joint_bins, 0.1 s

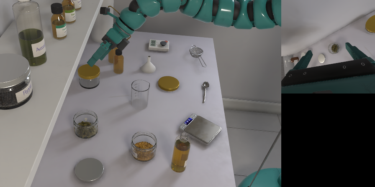R joints 14 14 22 15 43 -23 23, 711 -610 1028, 61 -23 -76, -71 -58 -40, 110. Torso joints 848. Camera 1225 169 1665, -52 -56 -64, -76 64 5

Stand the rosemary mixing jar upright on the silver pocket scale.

120 130 127 126 114 129 113 255 128
